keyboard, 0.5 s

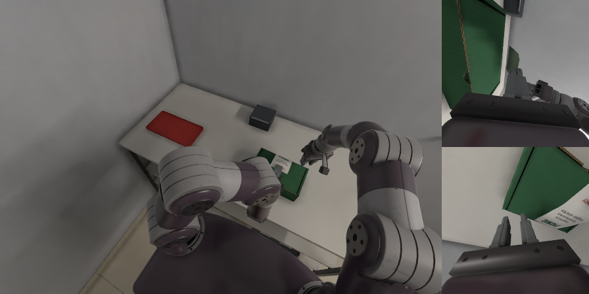R 367 709 428, -1 99 16, -100 0 -8, 24. L 238 700 389, 50 20 84, 11 -98 16, 0. Base. Head 29 54. Camera 842, 0 81 58, 100 0 0

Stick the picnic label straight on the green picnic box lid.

R> a55 f6 w30 e1 L> a2 f39 s3 x1
